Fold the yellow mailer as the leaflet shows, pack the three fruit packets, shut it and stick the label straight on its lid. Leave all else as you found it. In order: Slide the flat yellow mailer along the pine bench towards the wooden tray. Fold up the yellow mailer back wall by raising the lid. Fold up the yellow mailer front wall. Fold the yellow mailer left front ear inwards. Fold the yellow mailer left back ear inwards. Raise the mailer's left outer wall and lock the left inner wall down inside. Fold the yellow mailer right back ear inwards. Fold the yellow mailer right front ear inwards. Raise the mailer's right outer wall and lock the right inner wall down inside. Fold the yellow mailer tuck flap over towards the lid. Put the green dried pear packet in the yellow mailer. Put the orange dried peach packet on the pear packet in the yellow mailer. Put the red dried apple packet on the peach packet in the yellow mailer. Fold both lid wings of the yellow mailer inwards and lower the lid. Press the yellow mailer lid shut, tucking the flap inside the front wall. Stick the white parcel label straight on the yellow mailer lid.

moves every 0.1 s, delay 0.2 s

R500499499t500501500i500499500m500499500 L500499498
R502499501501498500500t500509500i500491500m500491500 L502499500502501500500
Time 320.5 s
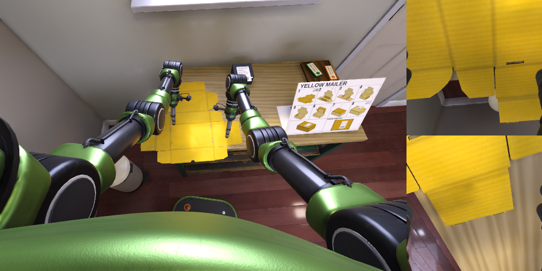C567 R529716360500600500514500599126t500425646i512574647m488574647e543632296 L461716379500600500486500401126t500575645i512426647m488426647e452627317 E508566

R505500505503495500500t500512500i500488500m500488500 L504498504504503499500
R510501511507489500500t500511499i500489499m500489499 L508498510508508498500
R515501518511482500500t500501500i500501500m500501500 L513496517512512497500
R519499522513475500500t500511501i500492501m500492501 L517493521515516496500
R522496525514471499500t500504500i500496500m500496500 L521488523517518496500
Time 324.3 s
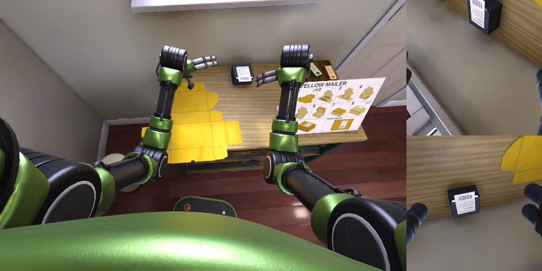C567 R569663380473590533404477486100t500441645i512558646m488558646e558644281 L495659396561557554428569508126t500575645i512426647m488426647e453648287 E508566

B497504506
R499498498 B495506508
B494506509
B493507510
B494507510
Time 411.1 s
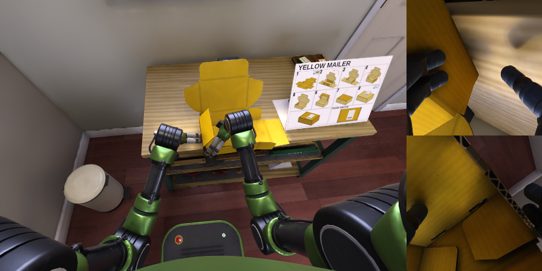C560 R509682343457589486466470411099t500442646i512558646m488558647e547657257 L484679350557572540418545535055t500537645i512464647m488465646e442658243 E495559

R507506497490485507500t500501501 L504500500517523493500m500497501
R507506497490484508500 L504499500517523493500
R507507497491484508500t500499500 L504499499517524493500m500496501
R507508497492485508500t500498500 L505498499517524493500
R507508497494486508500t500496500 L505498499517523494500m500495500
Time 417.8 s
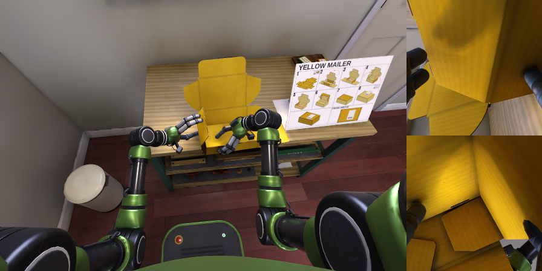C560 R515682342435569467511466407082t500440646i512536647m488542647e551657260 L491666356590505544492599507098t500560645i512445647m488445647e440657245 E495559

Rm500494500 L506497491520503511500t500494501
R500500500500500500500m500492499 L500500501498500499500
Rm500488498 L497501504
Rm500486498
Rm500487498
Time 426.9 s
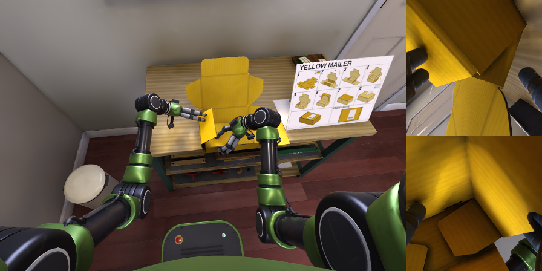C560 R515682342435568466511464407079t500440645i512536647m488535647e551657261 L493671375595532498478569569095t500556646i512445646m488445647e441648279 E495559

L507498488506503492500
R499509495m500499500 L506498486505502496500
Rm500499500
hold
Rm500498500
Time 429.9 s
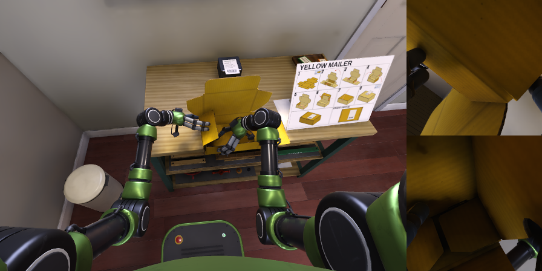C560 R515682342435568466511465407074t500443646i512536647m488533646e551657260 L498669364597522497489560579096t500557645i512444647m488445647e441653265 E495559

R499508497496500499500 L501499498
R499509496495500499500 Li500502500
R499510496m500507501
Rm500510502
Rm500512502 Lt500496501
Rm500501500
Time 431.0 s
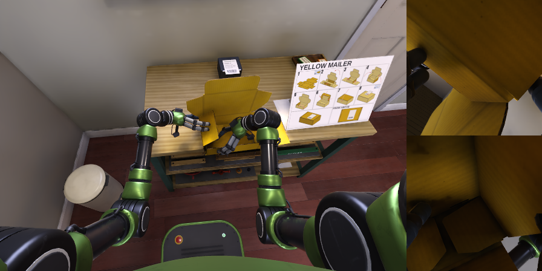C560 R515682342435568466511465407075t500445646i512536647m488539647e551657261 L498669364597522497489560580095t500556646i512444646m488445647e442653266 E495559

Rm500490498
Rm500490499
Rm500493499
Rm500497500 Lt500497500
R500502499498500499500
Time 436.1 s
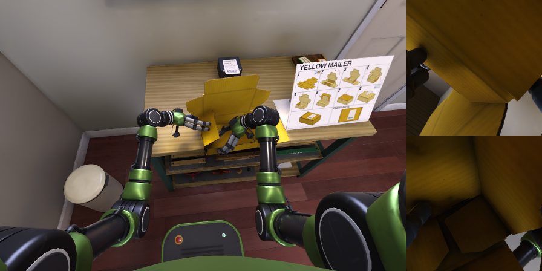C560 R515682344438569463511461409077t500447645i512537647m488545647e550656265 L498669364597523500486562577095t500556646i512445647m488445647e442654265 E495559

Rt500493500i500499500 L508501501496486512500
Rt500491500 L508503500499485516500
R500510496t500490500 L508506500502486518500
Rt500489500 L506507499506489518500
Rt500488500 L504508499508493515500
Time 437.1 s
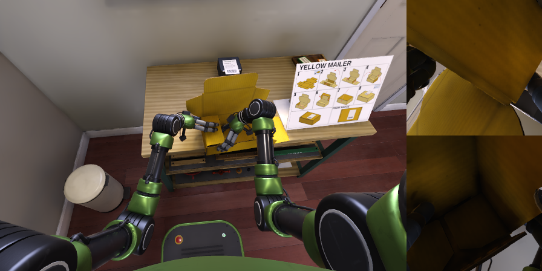C560 R515681345441569458511455411076t500448647i512537647m488546647e550655270 L502673366581551528446546571095t500556645i512444646m488445647e445656256 E495559

L488500509493478510500i500504501
Rt500481496m500501500 L489498508491477509500t500501501
Rt500480496 L490498505490478509500i500505501
Rm500500501 L494499499491482507500
Rt500479495i500499499 L499500491493488505500
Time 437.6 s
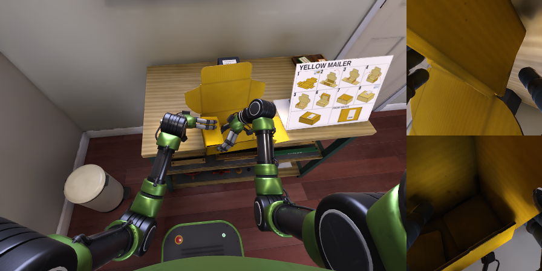C560 R515681345441569458511455411077t500447647i512536647m488546646e550655270 L497673369565563543425542551096t500557646i512443646m488445647e447655258 E495559

Rt500478495 L503500484495493503500i500505500
L506501480497497501500
Rt500477495 L507501480498500500500
Rt500476494 L506502483
L504502489
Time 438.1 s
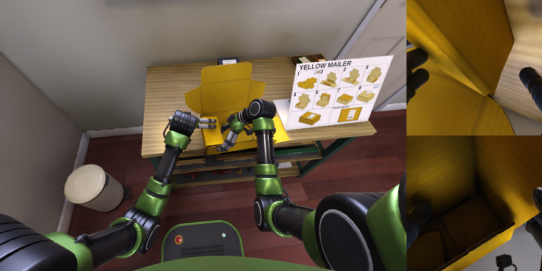C560 R515681345441569458511455411077t500447646i512536646m488545647e550655270 L497673364555569547417541537094t500557646i512446646m488445647e448656257 E495559

Rt500475494 L502501494i500501501
R499512498i500500501 Li500500501
Rt500475494 L500501500
Rt500475494
Rt500474493 Li500499500
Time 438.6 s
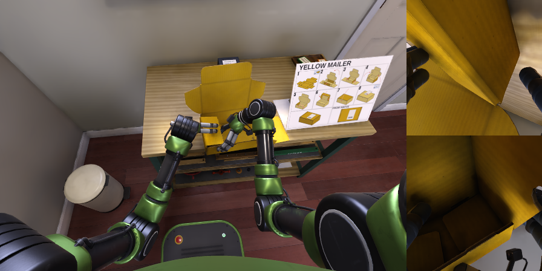C560 R515681345441569458511455411078t500445646i512536646m488545647e550655270 L498673360556569546417542537094t500557646i512446647m488445647e448656255 E495559

hold
Rt500474493 L501501501498499498500t500496500m500505500
Rt500475493 L503501499495496494500i500499500
Rt500475493 L505501497492493490500m500505500
L505501497491492491500t500496500m500505500
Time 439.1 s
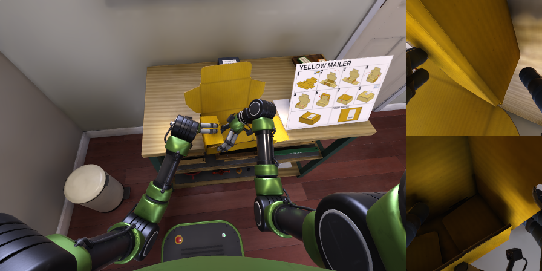C560 R515680345441569458511455411081t500443646i512536647m488546647e550655270 L498673360556569545417543536092t500555646i512445647m488447646e448656255 E495559

L505501498491492493500t500496500i500499500m500505500
L504501499491491496500t500496500m500505500
L503502500490489497500t500496500m500505500
Rt500478494 L502502501488486499500t500496500m500505500
L501503503485483500500t500496500m500505500
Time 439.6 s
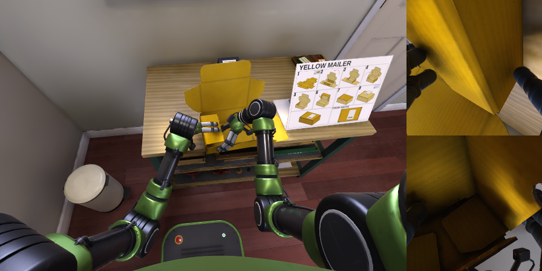C560 R515680345441569458511456411083t500441645i512536647m488546647e550655270 L500673359558569544419555521084t500550646i512443647m488454646e449655258 E495559

L501504505484481504500t500496500m500505500
Rt500479495 L501507506484481507500t500496500i500500499m500505500
Rt500480495 L502509504488487509500t500496500i500499500m500501500
L501509502492492510500t500495500i500499500
L500510500496497510500m500501500
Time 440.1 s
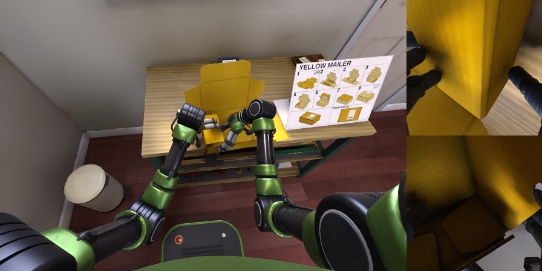C560 R514680345441569458511456411084t500440645i512536647m488546647e550655270 L501674360546578542416554491076t500544646i512443646m488458646e455652267 E495559

Rt500483496 L500510499497499509500t500495499m500501500
L500512498498500508500t500495500m500501501
Rt500484496 L500513498497501508500t500495500m500502501
L500514497497501508500t500495500m500502501
Rt500485497 L500514497497501508500t500495500m500502501
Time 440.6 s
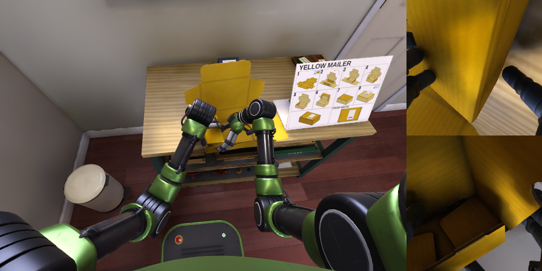C560 R515680345441569459511456411084t500440645i512536647m488546647e550655270 L500676360535584541412544484074t500537645i512440646m488450646e457651269 E495559

Rt500486497 L500515497497501508500t500495500i500503501m500503501
L500515497497501508500t500495500i500504501m500503501
Rt500497499i500513500m500503500 L500516497497502509500t500495500i500505502m500503502
Rt500499500i500512500 L500516496497502509500t500495500i500506502m500504502
Rt500504501i500507500m500499500 L499516496497502510500t500495500m500505502
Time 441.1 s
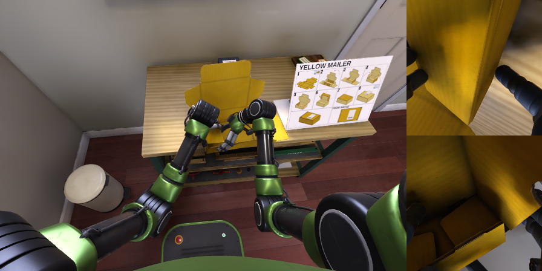C560 R515680345441570459511456411084t500440646i512536647m488546647e550655270 L500677359531586540410540483074t500529646i512434644m488443645e458651270 E495559

Rt500509501i500491499m500491499 L498516496496502510500t500495500i500508503m500505502
Rt500517501i500476497m500484499 L498515496496502510500t500498499m500507502
Rt500522500i500473495m500480498 L497516497496501509500t500495498i500514504m500512503
Rt500511501i500485498m500488499 L497516498497501509500
Rt500508499i500484498m500485498 L497516497497502509500t500497499
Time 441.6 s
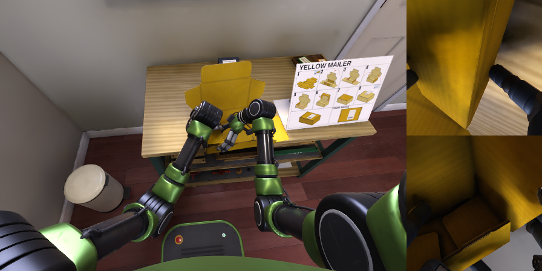C560 R515682345441569458511455411067t500453646i512532646m488542647e550655269 L499678358526588539408534484076t500523645i512427643m488434643e459651269 E495559

Rt500502499i500487499m500488499 L498517497497506510500
Rt500498500i500490500m500491500 L498517496497509511500
Rt500494500i500494500m500496500 L499517496496509511500
Rt500493501i500496500m500498500
Rt500492501m500499500
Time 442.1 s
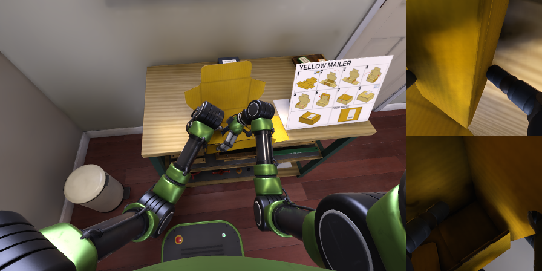C560 R515683344442568455511451413044t500465645i512522646m488531646e550655270 L499678358524589539406531487074t500521644i512426643m488433642e459651269 E495559

Rt500491501i500497500 Li500517505
Rm500499500 Lt500497499m500518505
Li500518504
R500501501t500489501i500503500m500503500 L498517495497503507500t500496499i500519505m500519506
R501497501t500483501i500518501m500514501 L499515496t500495499i500520505m500520506
R505491502t500477501i500532500m500524500 L499513497498503506500m500521506
R510486502t500477500i500531499m500523499 L499510498498502505500t500494498i500521505
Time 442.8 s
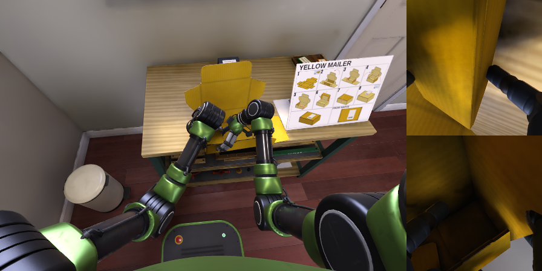C560 R515682344442568454511451414051t500463645i512527647m488535647e550655270 L499678358523589539405530489074t500520644i512427643m488432642e459650269 E495559

R515485502500502499500t500479499m500514499 L499509498498502504500m500521505
R519485502501504496500t500485498 L499508499t500498499i500517504m500517504
R518487501502508492500t500496499 Lt500499500i500515504m500515504
R515489499504513487500t500502500m500501500
R514494498506517484500t500504501
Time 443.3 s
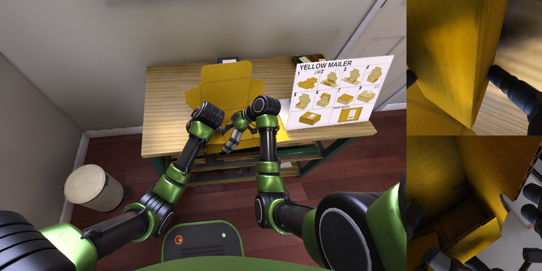C560 R520677344443570457506451413104t500437645i512557647m488557647e551655270 L499678357524589538405531489074t500522644i512428644m488434643e459650268 E495559

R515498498507519482500
R518503499507519482500
R519508500506519483500 L498509498
R516512501505517486500
R510514501503515490500
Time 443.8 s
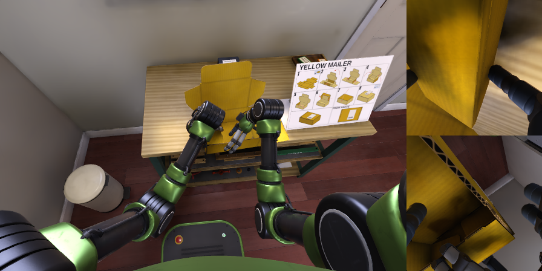C560 R527677344452585477473461412100t500440646i512558646m488558647e550657263 L499678358524589538405530489074t500523645i512429644m488434643e459650269 E495559

R504515501502513494500 Lt500496499i500515504m500515504
R499515501501511497500 Lt500495499i500516504m500516505
R497513501500509499500 Lt500494498i500517504m500517504
R497510501500506500500 Lt500498499i500514503m500514504
R497509500499504500500
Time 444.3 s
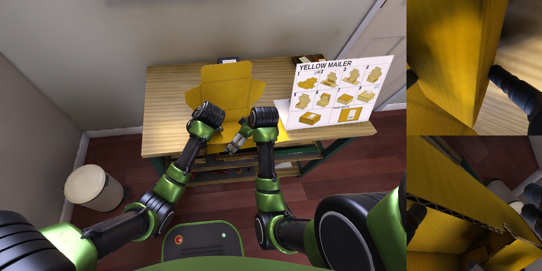C560 R530682346457590488454467417099t500442646i512558646m488558647e549657257 L499678358524589538405530489073t500523645i512429644m488435644e459650269 E495559

R498509499
hold
Rt500497499
Rt500496499
Rt500495499
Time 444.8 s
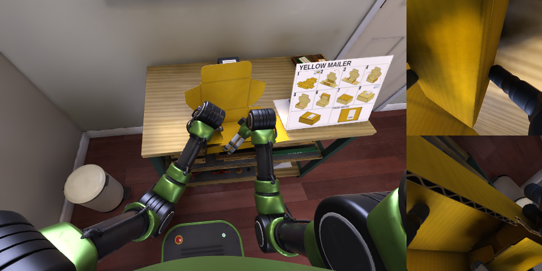C560 R529682346458590492450470418098t500444645i512558646m488558647e549657256 L499678358524589539405530489074t500523644i512429644m488435643e459650269 E495559

L498509499498501504500t500498500i500509503m500509503
Rt500494500 L498507499499501503500t500499500i500502501m500502501
R498507499497501502500 L499505499t500501500i500499500m500499500
R498508499497502502500t500493500m500499500 L500501499499501502500t500503500i500499500m500498500
R497508499496503502500 L501497499500501501500t500505500i500499501m500498501
R497509499496503502500 L501494499t500508500i500498501m500498501
R497509499496503502500t500492499 L501493499501501500500t500519501i500498502m500499503
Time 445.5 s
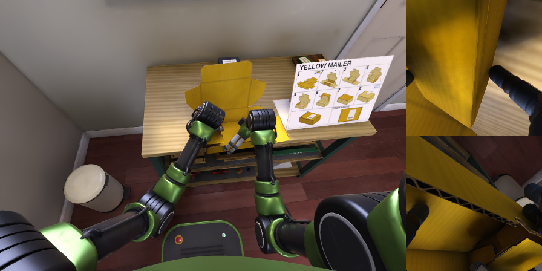C560 R529682346458590494449470419098t500443646i512558646m488558646e549657256 L499677358524589538405530489081t500526645i512425644m488429642e459650269 E495559

L500493500501501498500t500526501i500501502m500501504
Rt500492499 L500493500503501495500t500521500i500505502m500504503
Rt500492499 L498493500507502489500i500505502m500506502
L497492501510503485500i500511501m500513501
Rt500491499 L496492502512506482500i500513500m500513500
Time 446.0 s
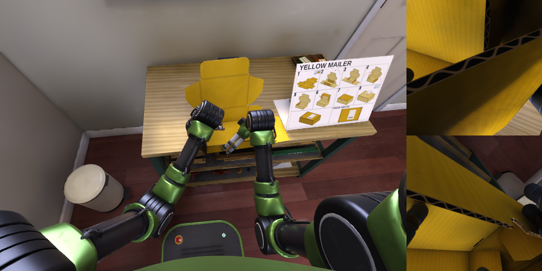C560 R529682347458591495447471421099t500442645i512558646m488558646e549658255 L499675357529587541407535491107t500553645i512427646m488431646e458651267 E495559

L495493506510509481500i500512500m500512500
L493496513506514484500i500511500m500505500
L492499520501519487500t500494501i500502501m500502501
Rt500495500 L492501526497523491500t500483500i500505501m500508501
R500510497495500502500 L492503529495524493500t500476499i500510502m500514501
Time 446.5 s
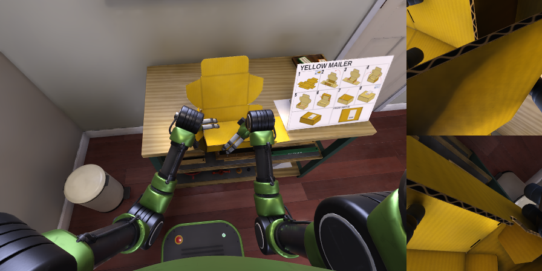C560 R529682347458591496446471421105t500436644i512558646m488558646e550658255 L497672362556572541418557511093t500553645i512442647m488445647e451654262 E495559

Rt500501501 L493503531495524494500t500481499m500512500
Rt500504501 L494503530496522494500i500508500
Rt500507502 L495503528498519493500t500491499i500501499m500500499
R498509496t500509502 L497503525501517492500t500495500i500497499m500496500
Rt500510503 L501503518505514489500t500498500i500494499m500494500
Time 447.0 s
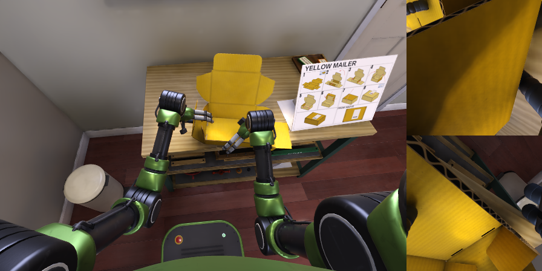C560 R529682347459591496446472421109t500432644i512558646m488558646e550658255 L495674372570569519429564529073t500544645i512451648m488458647e450649276 E495559

Rt500511503 L504502511510512486500t500500501m500494500
Rt500511503 L508502504514510482500t500501500i500497500m500495500
Rt500511502 L510502499517508480500i500498500
Rt500509502 L512502494518506481500i500498500m500497500
L512502491517503484500
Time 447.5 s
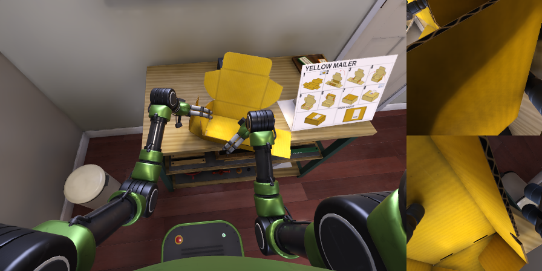C560 R530682347459591496445472421100t500441646i512558646m488558646e550658255 L496674377584554512448571547090t500554645i512444647m488450647e446648278 E495559

L511501487515500489500t500488501m500500499
Rt500500501 L510501483513497494500t500483501i500503501m500503500
Rt500497500 L510500481511494497500t500481500i500507501m500506500
Rt500495500 L508499481509493501500t500486500m500504500
Rt500493500 L509501482508493505500t500488501i500505501m500501500
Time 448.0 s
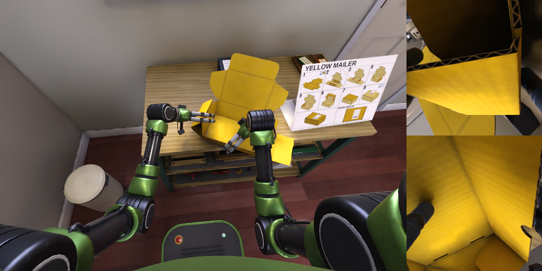C560 R529683346458591495445471422092t500449647i512558646m488558646e549657255 L500674373589540522455566560090t500554645i512441646m488451647e445653266 E495559

Rt500491499 L509502484507494510500t500491501i500503501m500497500
Rt500489499 L509505488507497515500t500491501i500502501
Rt500487499 L507507491506499517500t500492501i500502501m500497500
Rt500485498 L505509494505502516500m500497500
Rt500484498 L503509495504503513500t500494501
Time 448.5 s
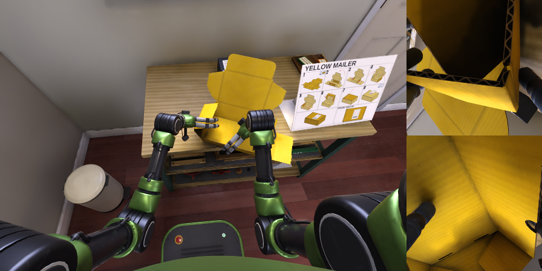C560 R529683346458591495445470422091t500450646i512558646m488558646e549658256 L502674369580550533442553562091t500553645i512439646m488451647e446655258 E495559

Rt500482497
Rt500482497
Rt500482497 Lt500492500i500509502m500501500
Rt500485497 Lt500493500i500506501m500503500
Lt500495500i500502500m500502500
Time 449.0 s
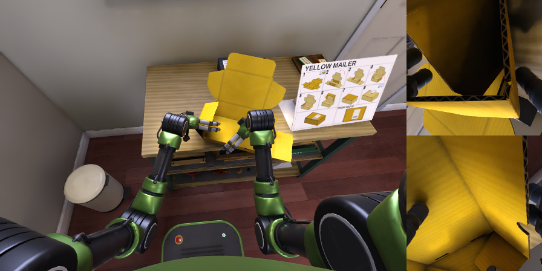C560 R529682347458591495446471421101t500440645i512558646m488558646e550657256 L503676368575557533437544564088t500551646i512442647m488448647e447655258 E495559

Rt500491498 Lm500501500
R499508498t500507501i500492500m500492500 Lt500496500i500499500
R500505498496500502500t500514501i500488500m500488500
R500501498498499501500t500515501i500488500m500488500 Lt500497500i500498500m500500501
R500495497501498500500t500515501i500488500m500488500
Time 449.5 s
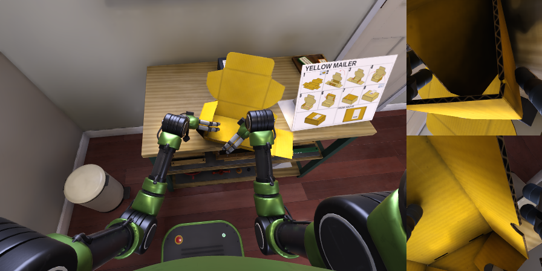C560 R529682347458591495446471421094t500440644i512551646m488551646e549657255 L503676367575557533437544565087t500550645i512444647m488448647e447655257 E495559

R501490496506496497500t500514501i500488500m500488500
R504487494512493494500t500513500i500488500m500488500 Lm500501500
R507489492516490491500t500512500i500488500m500501500
R509492491519487489500t500512500i500488500
R510493491519486489500t500512500i500488500
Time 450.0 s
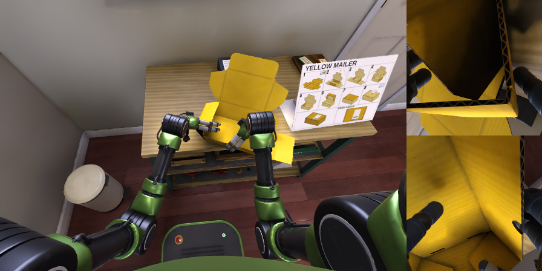C560 R530680345464593502450482416056t500462645i512534647m488537647e550658249 L503676367575557533438544565087t500549645i512443647m488447647e446655257 E495559

R511494492518485489500t500512500i500490500
R511495493515485490500t500505500i500495500
R510496495511488492500t500505500i500500499
R507498497507491495500t500503499i500497499m500496500
R504499498504495497500t500513495i500489497m500488499
